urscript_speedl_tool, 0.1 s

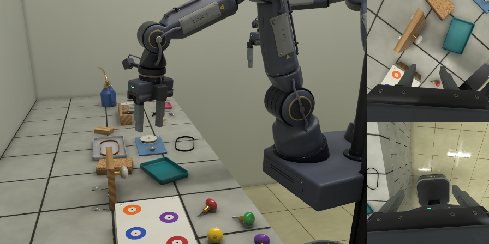R 311 243 1426, 0 100 0, 93 0 36, 110. L -92 307 891, -9 100 3, 71 5 70, 55. Camera 519, 0 32 95, 100 1 0

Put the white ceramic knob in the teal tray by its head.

speedl(in_tool([0.000, 0.000, 0.000, 0.00, 0.00, 0.00]), a=5) # right
rq_move(0) # right
speedl(in_tool([0.066, -0.019, 0.114, 0.21, 0.23, -1.00]), a=5) # left
rq_move(128) # left
